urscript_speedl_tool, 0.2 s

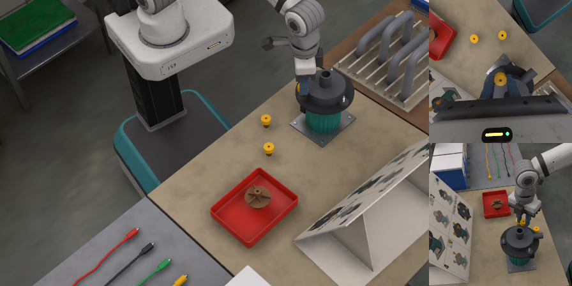R 116 1197 1115, 0 100 0, 0 0 100, 26. Camera 1368, -7 78 62, 100 9 0

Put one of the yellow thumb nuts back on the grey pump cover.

speedl(in_tool([0.000, 0.000, 0.000, 0.00, 0.00, 2.00]), a=5)
rq_move(171)
